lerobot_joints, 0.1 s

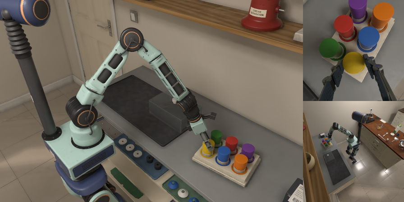R joints 9 40 -32 114 -106 -18 116, 487 -320 918, 33 -24 -91, -59 -81 0, 56. Torso joints 412. Base. Camera -310 -869 1865, 52 62 -59, 75 -66 -5
{"j1.pos": 9.2, "j2.pos": 40.2, "j3.pos": -31.6, "j4.pos": 113.9, "j5.pos": -105.7, "j6.pos": -18.2, "j7.pos": 116.3, "grip.pos": 41, "t1.pos": 411.6, "forward.pos": 0.0, "left.pos": 0.0, "turn_left.pos": 0.0}

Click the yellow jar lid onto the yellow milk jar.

{"j1.pos": 9.9, "j2.pos": 40.5, "j3.pos": -30.6, "j4.pos": 113.7, "j5.pos": -105.3, "j6.pos": -17.8, "j7.pos": 115.8, "grip.pos": 50, "t1.pos": 411.6, "forward.pos": 0.0, "left.pos": -0.1, "turn_left.pos": 0.0}
